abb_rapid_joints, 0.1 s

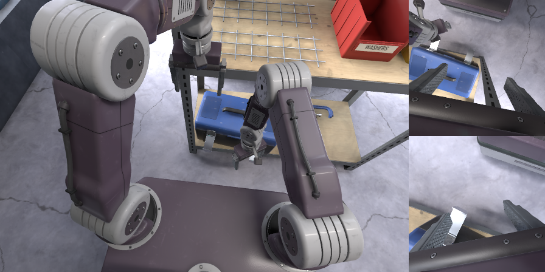R joints -15 68 110 -46 7 30, 363 -133 290, -3 -10 -99, -52 85 -7, 100. L joints -18 20 92 0 68 18, 418 73 659, 0 0 -100, 0 100 0, 110. Torso joints 259. Camera 6 7 1152, 47 6 -88, 12 -99 0
T_ROB_R: MoveAbsJ [-14.7,68.4,109.5,-46.4,7.5,29.6], vmax, fine, tool0;
T_ROB_R: g_MoveTo 100.0;
T_ROB_L: MoveAbsJ [-17.7,20.1,91.6,0.0,68.4,17.7], vmax, fine, tool0;
T_ROB_L: g_MoveTo 110.0;
Set_torso [258.9];

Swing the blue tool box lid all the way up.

T_ROB_R: MoveAbsJ [-19.7,67.8,108.1,-54.1,12.2,33.6], vmax, fine, tool0;
